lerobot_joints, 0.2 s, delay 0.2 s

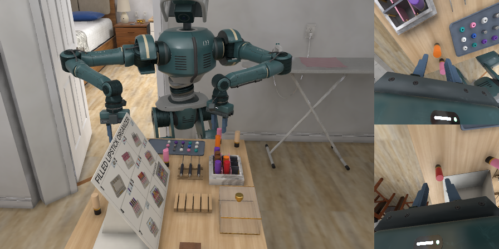R joints 56 92 -68 125 -103 73 51, 351 -400 122, 16 -3 -99, 26 97 1, 42. L joints 87 22 -98 109 -95 82 29, 377 33 114, -1 0 -100, -85 -53 0, 42. Torso joints 426. Base. Camera 1500 -453 736, -86 26 -44, 30 96 -1
{"right_j1.pos": 56.5, "right_j2.pos": 91.9, "right_j3.pos": -68.5, "right_j4.pos": 124.8, "right_j5.pos": -103.1, "right_j6.pos": 73.2, "right_j7.pos": 50.5, "right_grip.pos": 38, "left_j1.pos": 87.4, "left_j2.pos": 22.2, "left_j3.pos": -98.3, "left_j4.pos": 108.9, "left_j5.pos": -95.0, "left_j6.pos": 82.1, "left_j7.pos": 29.5, "left_grip.pos": 38, "t1.pos": 426.5, "forward.pos": 0.0, "left.pos": 0.0, "turn_left.pos": 0.0}

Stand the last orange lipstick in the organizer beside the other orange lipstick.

{"right_j1.pos": 55.7, "right_j2.pos": 91.1, "right_j3.pos": -69.1, "right_j4.pos": 124.5, "right_j5.pos": -104.7, "right_j6.pos": 71.8, "right_j7.pos": 49.1, "right_grip.pos": 38, "left_j1.pos": 87.4, "left_j2.pos": 22.2, "left_j3.pos": -98.3, "left_j4.pos": 108.9, "left_j5.pos": -95.0, "left_j6.pos": 82.1, "left_j7.pos": 29.5, "left_grip.pos": 38, "t1.pos": 426.5, "forward.pos": 0.0, "left.pos": 0.0, "turn_left.pos": 0.0}
